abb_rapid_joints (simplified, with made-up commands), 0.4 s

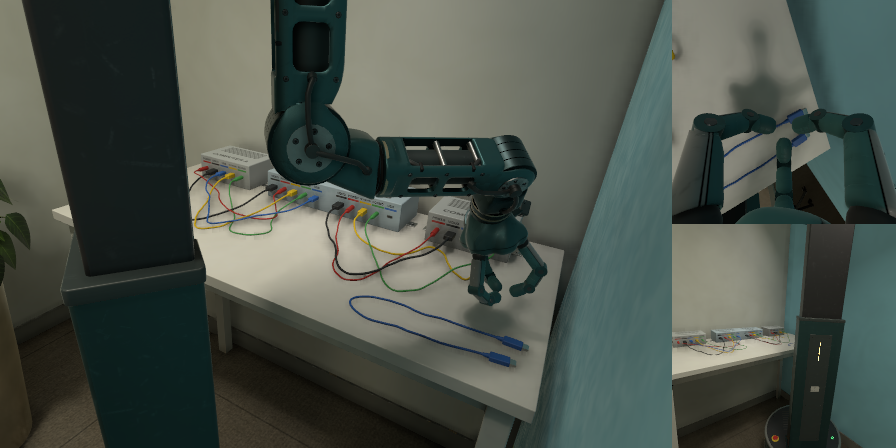R joints 13 -7 97 31 -74 82, 401 -44 67, 24 -24 -94, -29 -94 17, 21, tips 0 -19 137, 16 10 137, -16 9 137. Torso joints 840. Base. Camera -100 -453 454, 39 82 -43, 91 -40 5
MoveAbsJ [12.7,-7.5,97.2,30.9,-74.2,82.1], v10, fine, tool0;
g_MoveTo 21.3;
Set_thumb [0.0,-19.0,136.8];
Set_index [16.5,9.5,136.9];
Set_middle [-16.2,9.4,136.7];
Set_torso [840.4];
Set_base [0.0,0.0,0.0];

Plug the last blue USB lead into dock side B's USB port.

MoveAbsJ [18.6,-7.0,92.8,31.2,-70.7,81.8], v150, fine, tool0;
g_MoveTo 21.9;
Set_thumb [0.0,-19.3,136.8];
Set_index [15.9,9.3,136.4];
Set_middle [-16.6,9.0,136.6];
Set_base [-0.1,0.0,0.0];
